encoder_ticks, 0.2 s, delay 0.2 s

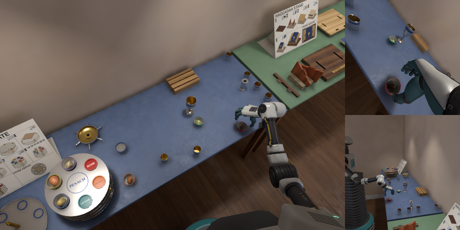R joints 48 8 62 33 -83 -47, 643 -224 86, 0 0 -100, 70 71 0, 72, tips 15 3 125, 21 90 126, 4 90 126, -13 91 122, -27 92 108. Torso joints 342. Base. Camera 35 312 1268, 51 -11 -85, -18 -98 2
2596,2138,2752,2422,1108,1516,72,15,3,125,21,90,126,4,90,126,-13,91,122,-27,92,108,342,0,0,2048

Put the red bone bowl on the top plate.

2589,2144,2745,2426,1123,1515,72,15,3,125,21,90,126,4,90,126,-13,91,122,-27,92,108,342,0,0,2048
